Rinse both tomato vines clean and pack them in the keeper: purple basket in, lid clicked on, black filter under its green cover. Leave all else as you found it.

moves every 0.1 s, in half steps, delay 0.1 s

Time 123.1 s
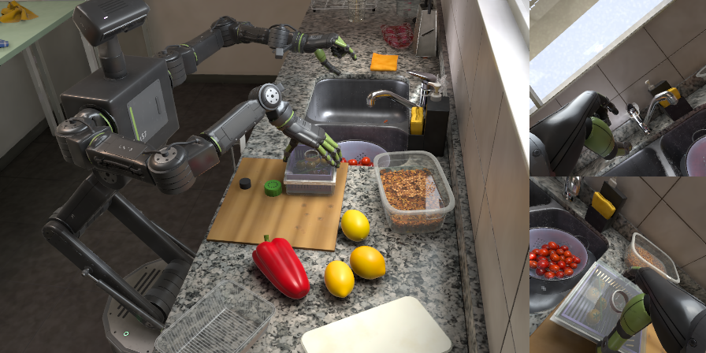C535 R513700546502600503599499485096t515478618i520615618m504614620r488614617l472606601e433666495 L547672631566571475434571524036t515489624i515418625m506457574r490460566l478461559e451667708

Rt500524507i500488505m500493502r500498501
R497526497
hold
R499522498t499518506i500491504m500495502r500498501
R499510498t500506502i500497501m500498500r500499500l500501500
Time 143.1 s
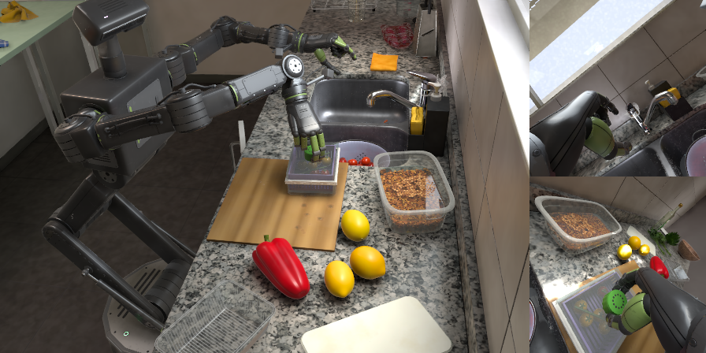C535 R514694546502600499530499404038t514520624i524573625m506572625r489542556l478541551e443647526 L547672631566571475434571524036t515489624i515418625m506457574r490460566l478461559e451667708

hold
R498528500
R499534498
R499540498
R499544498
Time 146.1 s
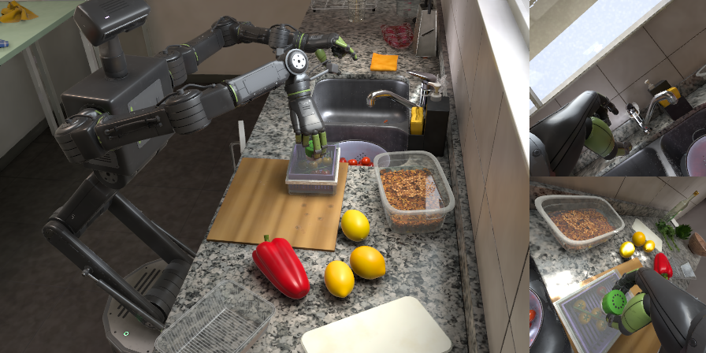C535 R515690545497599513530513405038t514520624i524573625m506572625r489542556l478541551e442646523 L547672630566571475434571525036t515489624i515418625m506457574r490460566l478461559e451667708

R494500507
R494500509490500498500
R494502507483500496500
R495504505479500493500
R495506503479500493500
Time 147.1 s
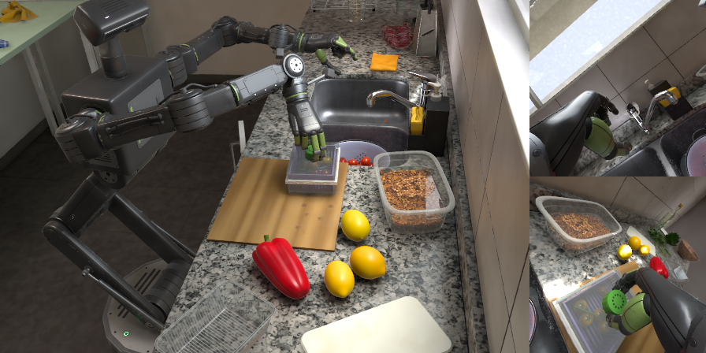C535 R514694546501600499530499405038t514520624i524573625m506572625r489542556l478541551e442646526 L547672631566571475434571525036t515489624i515418625m506457574r490460566l478461559e451667708

R496516499
R498520500
R498524500
R498526500
hold
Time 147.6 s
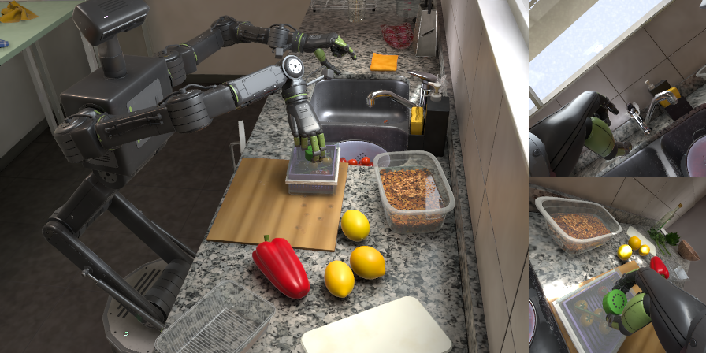C535 R514694546502600499530498404037t514520624i524573625m506572625r489542556l478541551e443647526 L547672631566571475434571525036t515489624i515418625m506457574r490460566l478461559e452667708

hold
R498530500
R498534500
R498538500
R498542500
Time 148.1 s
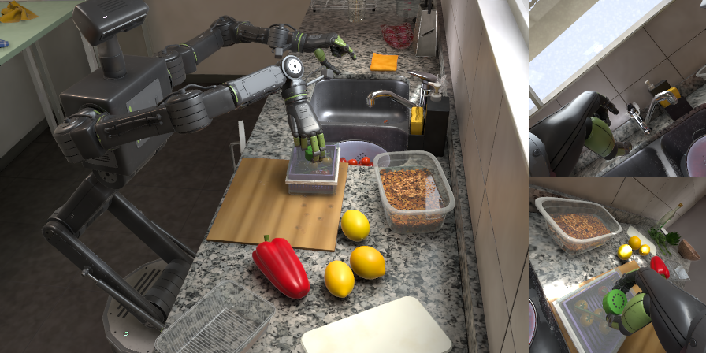C535 R514694546503600499530499404037t514520623i524573625m506572625r489542556l478541551e443647526 L546672631566571475434571525036t515489624i515418625m506457574r490460566l478461559e452667708

R498544500
hold
hold
R498530500
R498518500
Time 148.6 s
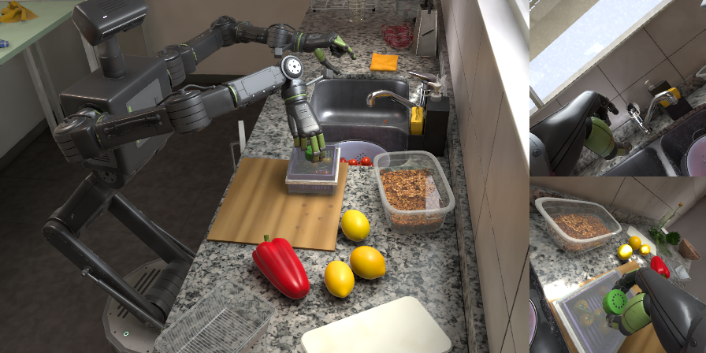C535 R514694546503600500530499404037t515520623i524573625m506572624r489542556l478541551e443647525 L546672631566571475434571525036t515489624i515418625m506457574r490460566l478461559e451667708

R498504500
R498490500
R498478500
R496468499
R494466500
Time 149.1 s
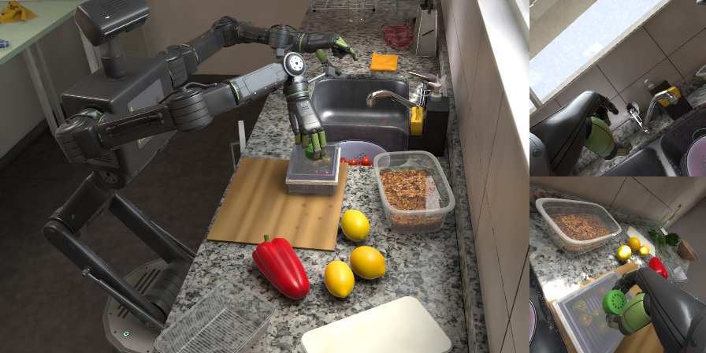C535 R515692546501600499530499405038t514520624i524573625m506572625r489542556l478541551e442646527 L547672630566571475434570525036t515489624i515418625m506457574r490460566l478461559e452667708

R494470500
R496482499
hold
hold
hold
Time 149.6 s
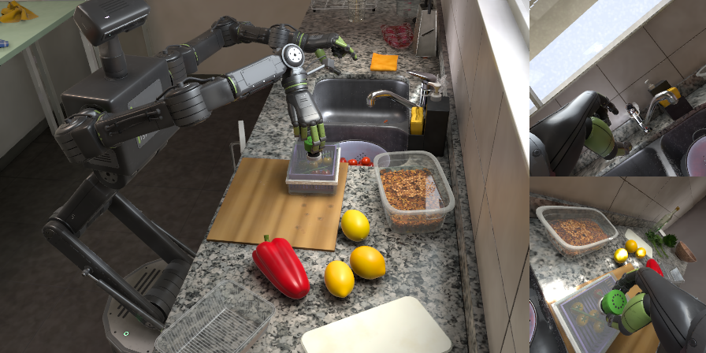C535 R514687546501600499530499405038t514520624i524573625m506572625r489542556l478541551e442643527 L547672631566571475434571525036t515489624i515418625m506457574r490460566l478461559e451667708

R499504498504500499500
R500508494508500500500
R500512492514500503500
R500512492516500504500
R498510491517500504500
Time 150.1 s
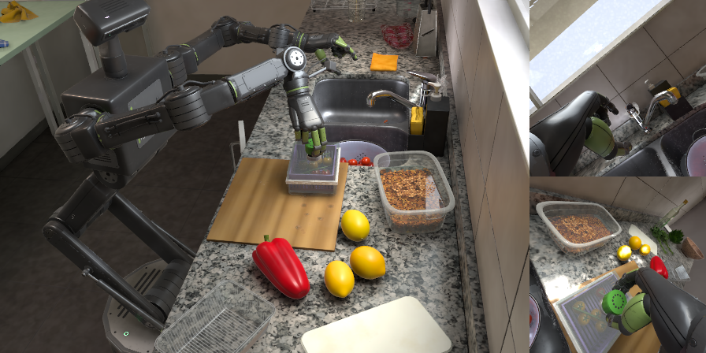C535 R515689546500600507530506405038t514520624i524573625m506572625r489542556l478541551e442644526 L547672631566571475434571525036t515489624i515418625m506457574r490460566l478461559e451667708

R498506491517500504500
R497504497
R494502507
R495500511492500498500
R496500507483500496500
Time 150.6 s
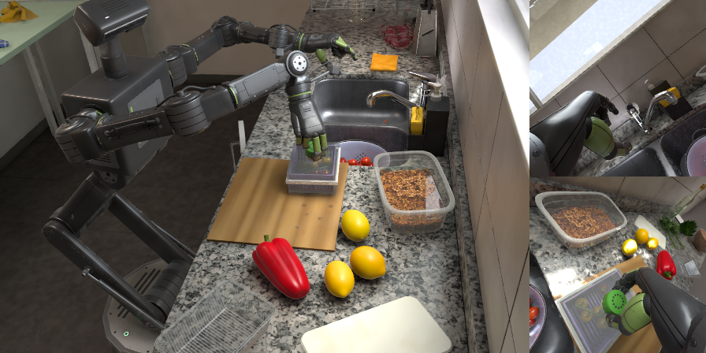C535 R515691546497599515529515406038t514520624i524573625m506572625r489542556l478541551e442646523 L547672630566571475434571525036t515489624i515418625m506457574r490460566l478461559e451667708

R495504503477500494500
R495506503479500493500
R496508501487500495500
R496508499
R499510498
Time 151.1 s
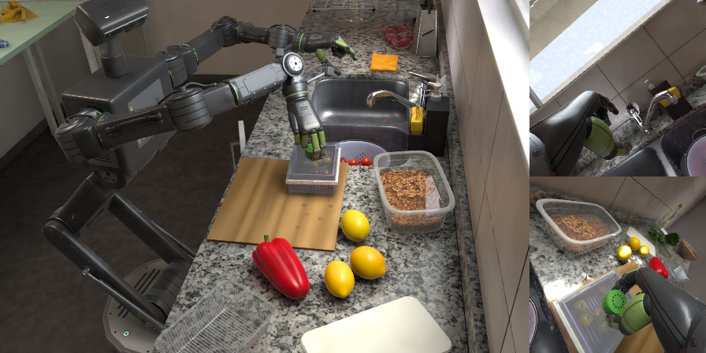C535 R514693547502600499530499405038t514520624i524573625m506572625r489542556l478541551e442646526 L547672631566571475434571525036t515489624i515418625m506457574r490460566l478461559e451667708

R499510498
R496512499
R496518499
R496522499
R498526500501500502500
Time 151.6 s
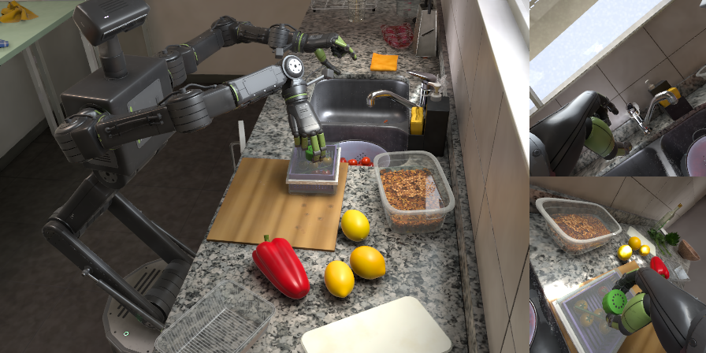C535 R515694546503600499529498404038t514520624i524573625m506572625r489542556l478541551e442647526 L547672631566571475434571525036t515489624i515418625m506457574r490460566l478461559e451667708

R498528500
hold
hold
R498530500
R498536500
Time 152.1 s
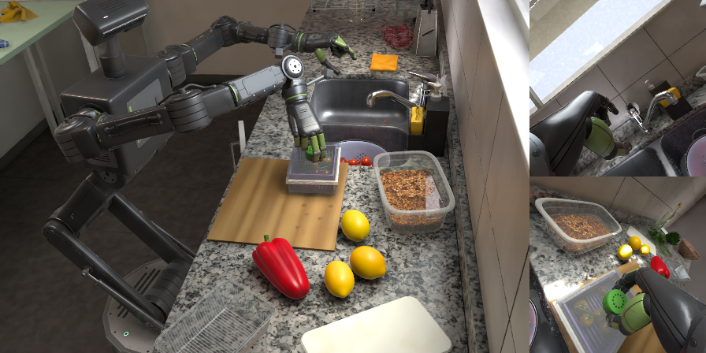C535 R515694546503600499529499404037t514520623i524573625m506572625r489542556l478541551e443647526 L547672631566571475434571525036t515489624i515418625m506457574r490460566l478461559e452667708

R498540500
R498542500
R498544500
hold
hold
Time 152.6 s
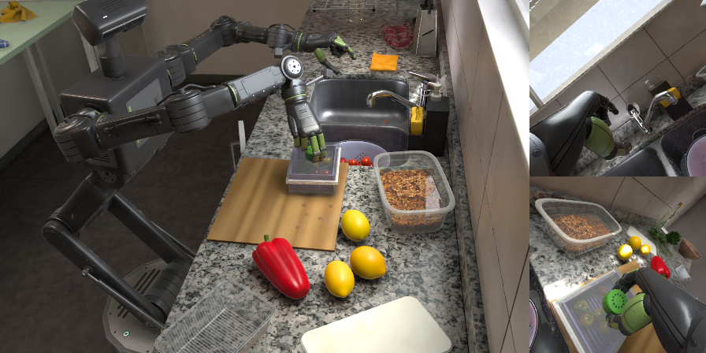C535 R514694546504600500529499404038t515520623i524573625m506572624r489542556l478541551e443647525 L546672631566571475434571525036t515489624i515418625m506457574r490460566l478461559e452667708

R498518500t501513498i499493499m500494499
R498498500t500501500i500500501m500499500
R498494500t500498500i500502500m500502500
Rt500496500i500504500m500504500
Rt500495500i500506499m500507500r500499502l500499501
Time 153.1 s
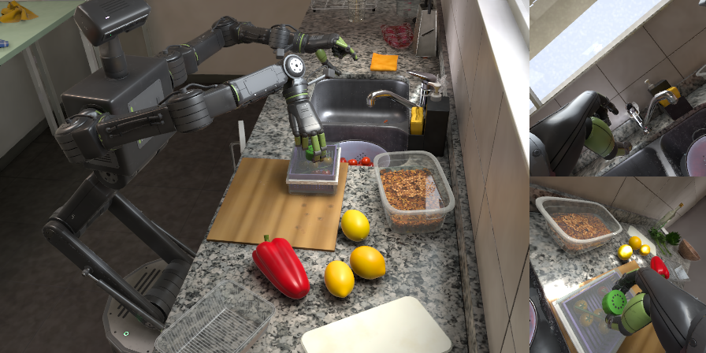C535 R515694546502600500530499404042t515517624i524574626m506573625r489542556l478541551e442646526 L547672630566571475434570525036t515489624i515418625m506457574r490460566l478461559e452667708

R496494499t500495500m500507500r501497503l501497503
R497482497t500498500m500504500r500498506l501498505
R498470500500500502500i499501500r500499504
R498466500501500502500t500500501r500500503
R496470501r500500502l500500502
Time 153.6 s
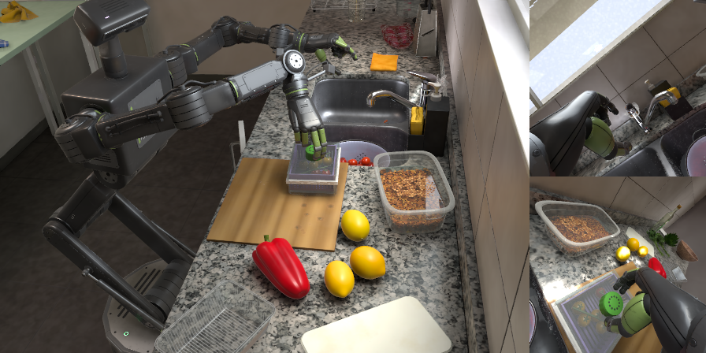C535 R515690546501600499529499404052t515513624i524580625m506580625r490540561l478539556e442645527 L547672630566571475434571525036t515489624i515418625m506457574r490460566l478461559e451667708

R496480499r500500502
Rr500500502l500500502
Rr500500502
Rr500500502l501500502
Rt501505500i500495501m500496501r500500502
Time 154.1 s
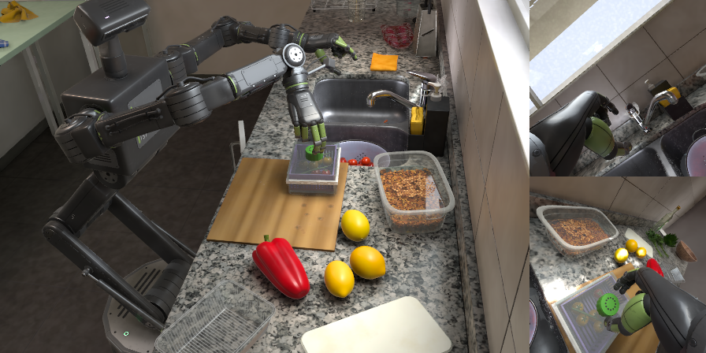C535 R515687547500600500530500404052t514513625i523580625m506580625r490540564l478539558e442643528 L547672631566571475434571525036t515489624i515418625m506457574r490460566l478461559e451667708

R497500497
R498500493t500505500i500495500m500495500
Rt500505500i500494500m500495500
R497498497t500504500i500494500m500494500
Rt500504500i500495500m500495500
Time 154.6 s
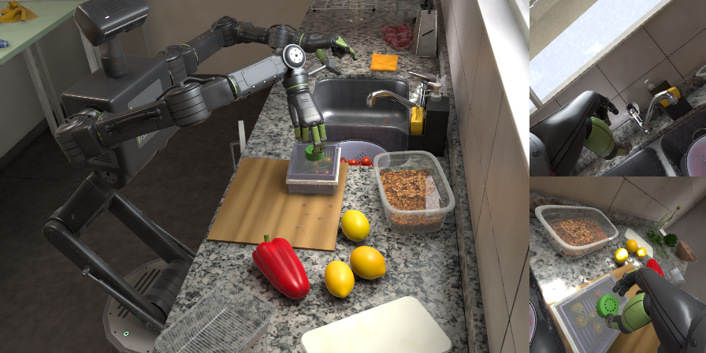C535 R515687546501600500529500404039t515519625i523573626m506574625r490540566l479539559e442643528 L547672631566571475434571525036t515489624i515418625m506457574r490460566l478461559e451667708

Rt500505500i500494500m500495500
Rt500505500i500494500m500495500
Rt500505500i500494500m500495500
Rt500505500i500494500m500495500
Rt500505500i500494500m500495500
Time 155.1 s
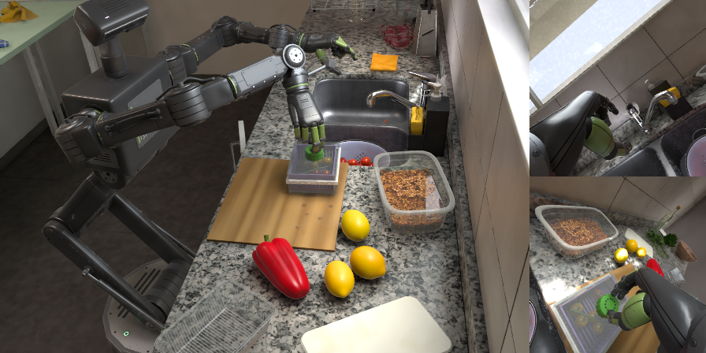C535 R515687546501600500529500404024t515526625i523564626m506566625r490540566l479539559e442643528 L547672631566571475434571525036t515489624i515418625m506457574r490460566l478461559e451667708

Rt500506500i500494500m500495500
Rt500505500i500494500m500495500
Rt500506500i500494500m500494500
Rt500506500i500494500m500494500
Rt500506500i500494500m500494500
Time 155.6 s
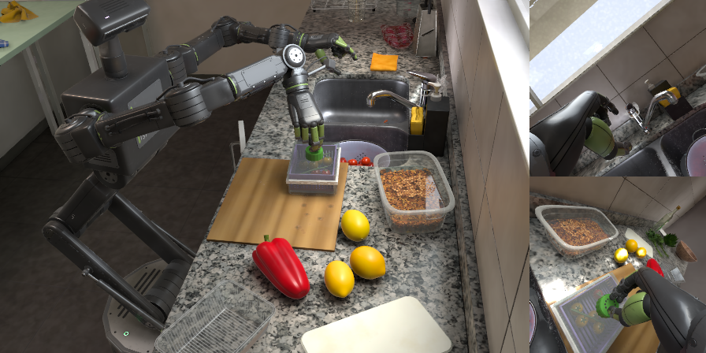C535 R515687546501600500529500404008t515534625i524555626m506558626r490540566l479539559e442643528 L547672631566571475434571525036t515489624i515418625m506457574r490460566l478461559e451667708

Rt500506499m500494499
R496498499500500502500t500506499
R496500499t500503499i500498499m500499499
R498504500t501513495i498493497m500495497r500500499l500500499
R498504500t503525489i496487494m499489494r500500497l500500497
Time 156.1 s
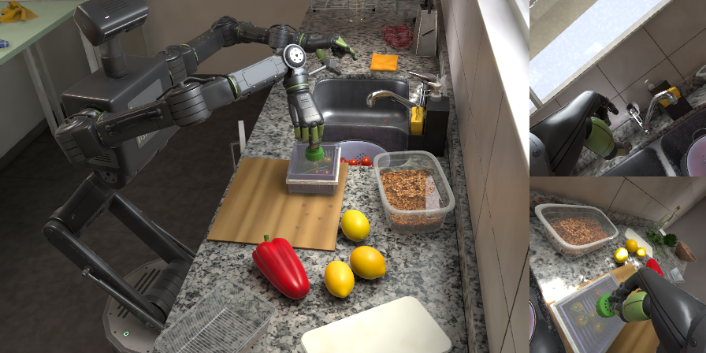C535 R515687546500600500529500404000t515540624i524550626m506552625r490540566l479539559e442643528 L547672631566571475434571525036t515489624i515418625m506457574r490460566l478461559e451667708

R497506497t504530485i496485493m499486493l501500497
R497508497t503520491i497489495m499491496r500500497l501501497
R496512499t502510495i501493497m500497498r500500497l501501497
R496518499t502501499i503498499m501501500
R498522500t501498500i502500500m500503501r500500497l500500498
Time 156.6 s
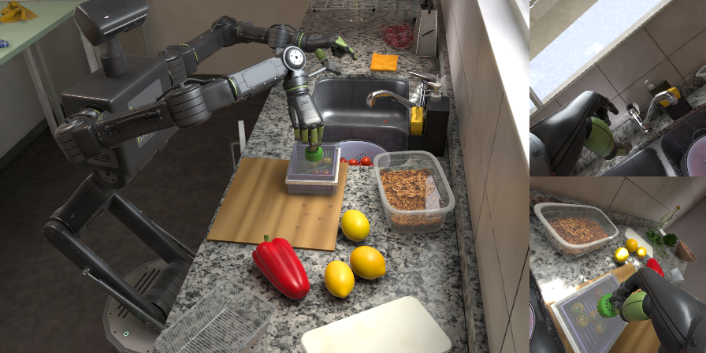C535 R514688546500600499529499404000t514543623i523549625m505549624r490540561l479540555e442644528 L547672631566571475434571525036t515489624i515418625m506457574r490460566l478461559e451667708

R500528502t501504498i500499500m500499500r500501498l500501498
R500532502t503518492i498493497m499492496
R500536502t505530484i496487493m499486492l500501499
R500536502t505532482i496486492m499486491r500501498l500501499
hold
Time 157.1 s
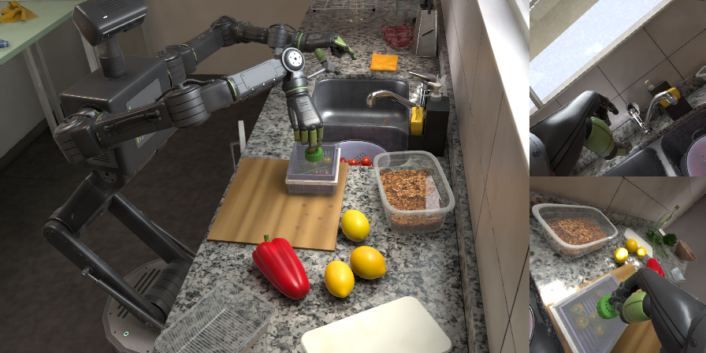C535 R515689545502600499529498404000t514545622i523546624m505548623r490541559l479541553e442644527 L546672631566571475434571525036t515489624i515418625m506457574r490460566l478461559e452667708

Rt506530484i496486493l500501499
Rm498487492r499501499l500500499
R497532505t505529484m498488492l500500499
R499518506t504516492i499497498m499497497r500500501l501499501
R499498504t501488502i502518503m500514501l501498503 L503500497
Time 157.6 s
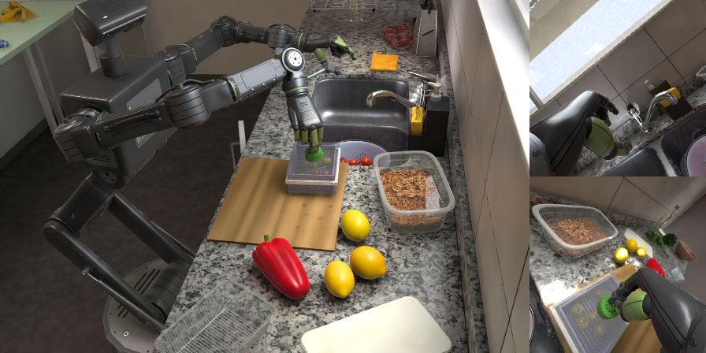C535 R514689545502600499529499404000t514546622i523547624m506549623r490542557l478542551e442644527 L546672631566571475434571525036t515489624i515418625m506457574r490460566l478461559e451667708

R498482501t501465503i502532502m501533502r500498507l501497506
R495466497t500462503i502535501m500529502r500499505l500498506
R479448486t500469501i499523499m500523501
R460440471i499512499m500511500r500500502l500500503
R443448455r500500502
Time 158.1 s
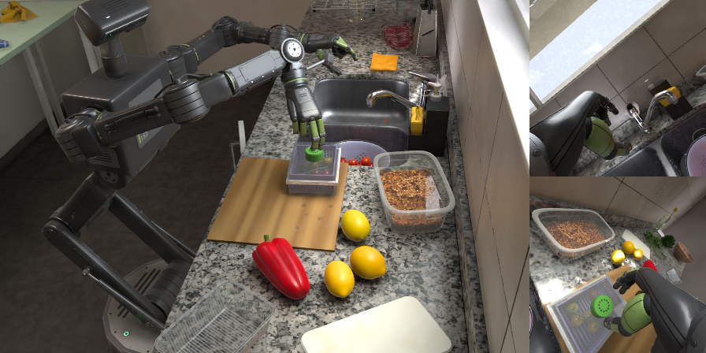C535 R512681544500600500530500404058t515510625i524583626m506582625r490541563l478539558e441641527 L547672631566571475434570525036t515489624i515418625m506457574r490460566l478461559e451667708

R432460442r500500502e453452424
R427466438r500500502e439436429
R426466440m500501500e433438438
R433468448e439454446
R441474454e442460459
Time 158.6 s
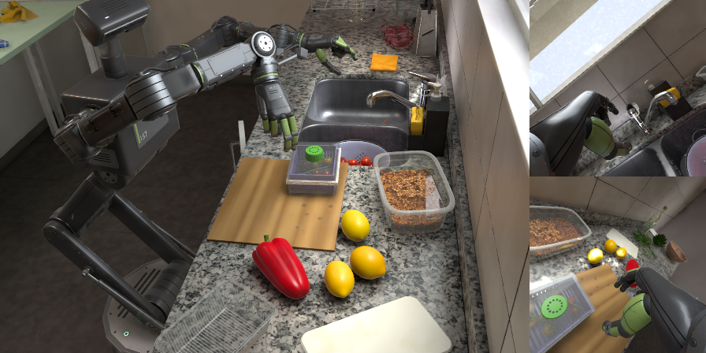C535 R494671529500600500529500404065t515506624i524586626m507586626r490540566l479539560e427626508 L547672630566571475434571525036t515489624i515418625m506457574r490460566l478461559e451667708

R455480464e450462477
R469486474e463468491
R483492487500500500500e480482497
hold
hold
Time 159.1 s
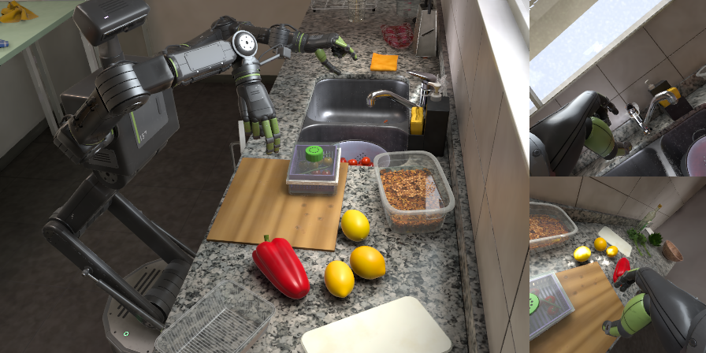C535 R486667522500600500529500404065t515506624i524586626m507587626r490540566l479539560e415618501 L547672631566571475434571525036t515489624i515418625m506457574r490460566l478461559e451667708

hold
hold
hold
hold
hold
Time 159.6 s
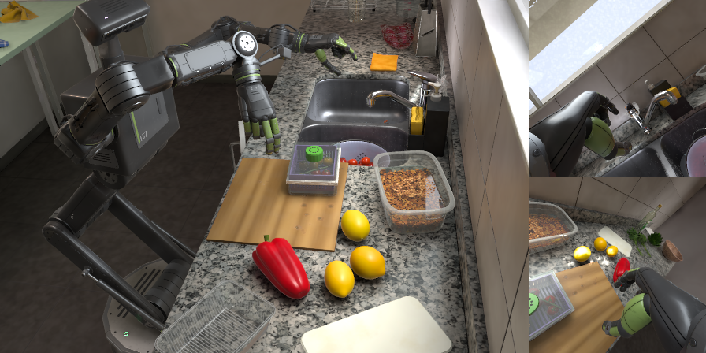C535 R486667522500600500529500404065t515506624i524586626m507587626r490540566l479539560e415618501 L547672630566571475434571525036t515489624i515418625m506457574r490460566l478461559e451667708

hold
hold
hold
hold
hold
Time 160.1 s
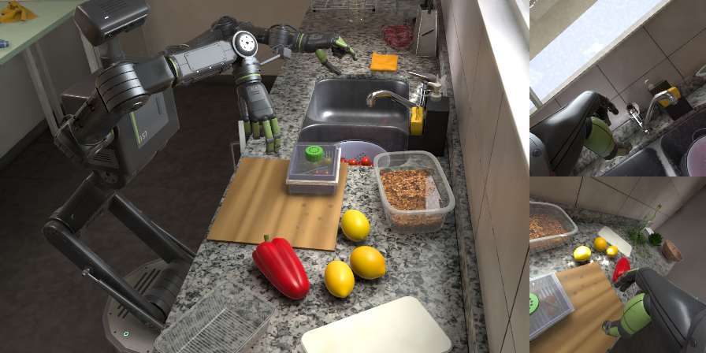C535 R486667522500600500529500404065t515506624i524586626m507587626r490540566l479539560e415618501 L547672631566571475434571525036t515489624i515418625m506457574r490460566l478461559e451667708

hold
hold
hold
hold
hold
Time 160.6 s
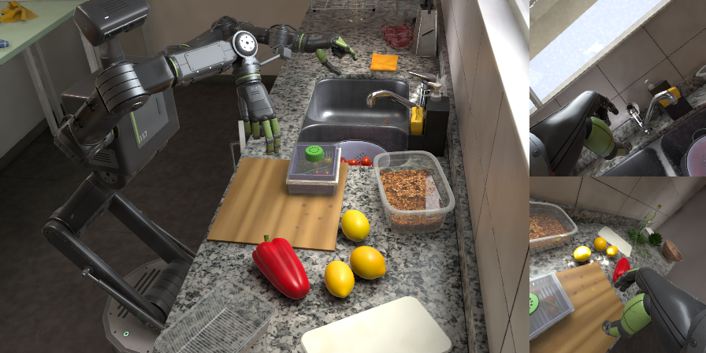C535 R486667522500600500529500404065t515506624i524586626m507587626r490540566l479539560e415618501 L547672631566571475434571525036t515489624i515418625m506457574r490460566l478461559e451667708

done
